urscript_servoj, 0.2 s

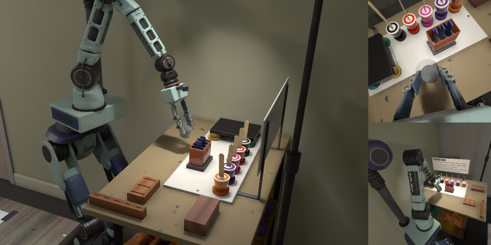R joints -34 14 -2 133 -44 15 69, 431 187 111, 41 3 -91, 7 -100 0, 49. Torso joints 328. Base. Camera 1317 -922 775, -57 71 -41, 77 64 2
servoj([-0.5967, 0.2481, -0.0375, 2.3249, -0.7745, 0.2699, 1.2104])
rq_move(165)
set_torso([0.328])
set_base([0.000, 0.000, 0.0000])

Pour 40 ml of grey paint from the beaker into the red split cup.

servoj([-0.3252, 0.2512, 0.1629, 2.2385, -0.4439, 0.3687, 0.7496])
rq_move(184)
